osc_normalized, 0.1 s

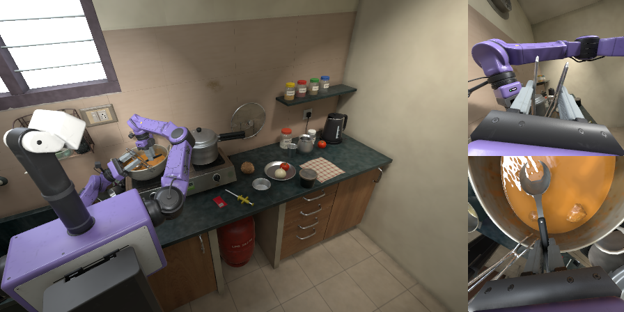R 588 -315 302, -9 -9 -99, 68 -74 0, 14. L 490 -224 392, -10 -91 39, -93 -6 -37, 49. Base. Camera -543 -140 974, 71 -45 -55, -56 -83 -5

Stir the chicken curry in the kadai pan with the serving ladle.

[0.057, -0.007, -0.022, 0.033, -0.042, -0.097, 1.00, 0.000, 0.000, 0.000, 0.000, 0.000, 0.000, 0.17, 0.000, 0.000, 0.000]
